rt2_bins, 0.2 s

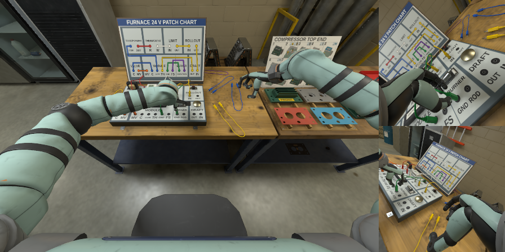R 551 -232 217, -12 35 -93, 94 34 0, 36, tips 12 6 95, 13 73 95, 5 36 63. L 581 68 92, 0 0 -100, -100 0 0, 16, tips 13 -27 103, 20 -56 105, 6 -54 104. Base. Head 0 49. Camera 120 -1 571, 58 0 -81, 0 -100 0

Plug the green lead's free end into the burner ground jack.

0 128 128 128 128 128 128 141 128 128 128 128 128 128 128 128 128 128 128 128 128 128 128 201 127 132 130 128 127 129 128 128 130 128 128 128 128 128
